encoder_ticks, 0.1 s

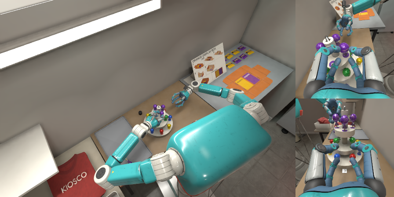R joints 41 40 -49 79 -41 62 -137, 448 -81 166, -17 97 -17, 72 0 -70, 44, tips 0 -29 123, 29 0 123, 0 29 123, -29 0 123. L joints 24 60 -43 134 61 -27 123, 370 98 217, 37 -86 -35, -67 -51 54, 32, tips 0 23 123, 23 0 123, 0 -23 123, -23 0 123. Torso joints 503. Base. Camera -134 410 1163, 56 -26 -79, -45 -89 -3
2517,2506,1491,2947,1584,2756,485,44,0,-29,123,29,0,123,0,29,123,-29,0,123,2324,2730,1560,3572,2742,1739,3450,32,0,23,123,23,0,123,0,-23,123,-23,0,123,503,0,0,2048

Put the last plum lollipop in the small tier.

2518,2507,1491,2949,1584,2755,486,44,0,-28,123,28,0,123,0,29,123,-29,0,123,2426,2840,1461,3537,3046,1803,3170,33,0,23,123,23,0,123,0,-22,123,-22,0,123,502,0,0,2048
